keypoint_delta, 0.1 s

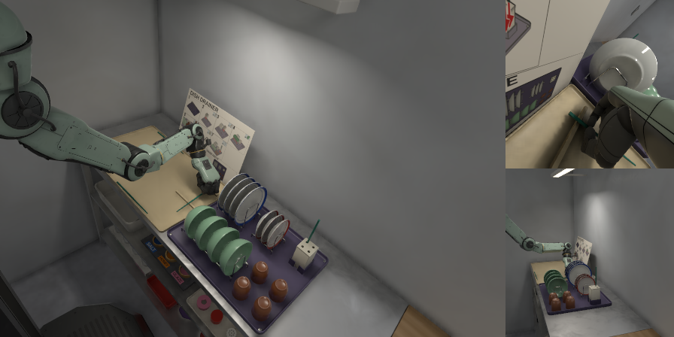R -51 917 924, -11 98 -13, 76 0 -65, 0, tips 22 44 128, 25 64 131, 8 52 81, -14 49 72. Base. Camera 1729, 10 63 77, 99 -16 0

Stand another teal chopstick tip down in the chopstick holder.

R500485500497500503504500497t501502499i500498499m500501499r500500499 B500500500
